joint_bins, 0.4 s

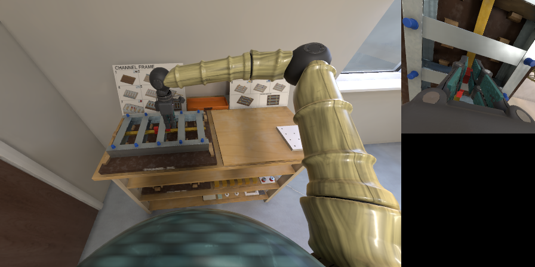R joints 109 14 78 102 106 79 -11, 642 153 96, 0 0 -100, -100 -10 0, 13. Torso joints 553. Base. Head 0 46. Camera 131 0 553, 70 0 -72, 0 -100 0

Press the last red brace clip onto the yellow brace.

126 127 126 129 126 126 129 1 128 128 128 128 128 128
